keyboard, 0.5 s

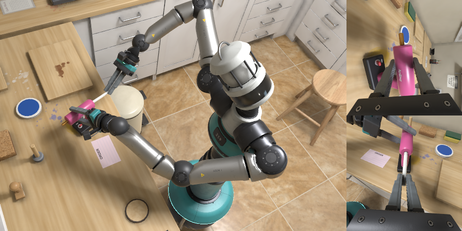R -128 1095 780, -51 62 -59, -75 1 66, 9. L -239 1098 660, -75 47 46, -35 -88 33, 41. Camera 2074, 10 84 53, 99 -12 0

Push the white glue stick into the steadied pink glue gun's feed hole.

R> a2 f2 s3 i1 x9 L> x10
